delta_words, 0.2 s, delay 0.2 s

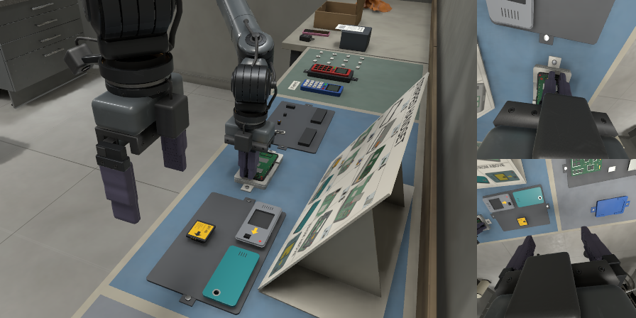R -96 282 366, 0 100 0, -37 0 -93, 94. L 31 510 711, 0 100 0, -92 0 39, 9. Base. Camera 540, 1 56 83, 100 -2 0

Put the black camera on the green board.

R right 0 L down 1 open 15 B500500500
